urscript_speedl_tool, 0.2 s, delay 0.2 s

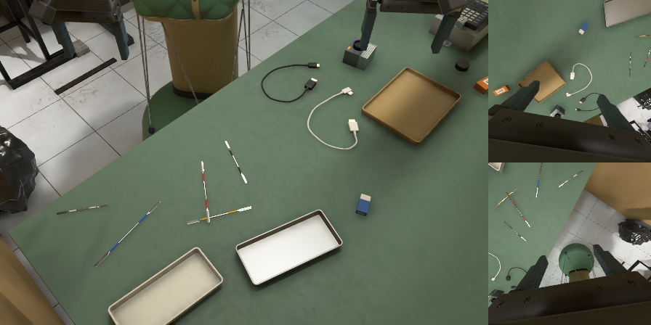R -259 495 611, 0 100 0, -100 0 7, 87. L 265 472 601, 0 100 0, -100 0 7, 110. Camera 743, 0 80 59, 100 0 0

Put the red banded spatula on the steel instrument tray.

speedl(in_tool([0.096, -0.138, 0.123, -0.01, 0.02, -0.12]), a=5) # right
rq_move(107) # right
speedl(in_tool([0.003, 0.001, 0.002, 0.00, 0.00, 0.00]), a=5) # left
rq_move(0) # left
